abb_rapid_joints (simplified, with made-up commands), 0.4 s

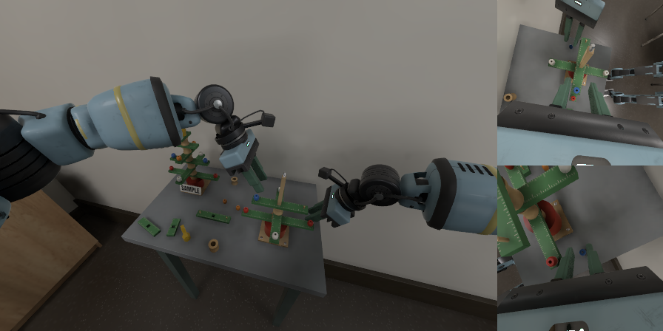R joints 127 56 -113 113 -88 44 -7, 515 -193 861, 24 44 -87, 88 -48 0, 24. L joints 129 20 -92 85 -60 70 -42, 512 -31 1006, -14 -48 -87, -97 26 1, 34. Torso joints 382. Base. Head 0 38. Camera 210 0 1297, 79 0 -62, 0 -100 0
T_ROB_R: MoveAbsJ [126.8,56.0,-112.8,112.9,-88.4,43.6,-7.2], v10, fine, tool0;
T_ROB_R: g_MoveTo 23.6;
T_ROB_L: MoveAbsJ [129.2,19.8,-92.1,85.4,-60.3,69.6,-42.3], v10, fine, tool0;
T_ROB_L: g_MoveTo 33.6;
Set_torso [381.9];
Set_base [0.0,0.0,0.0];
Set_head [-0.2,38.3];

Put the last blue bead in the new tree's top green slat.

T_ROB_R: MoveAbsJ [126.1,55.7,-112.7,112.2,-87.9,43.3,-9.0], v20, fine, tool0;
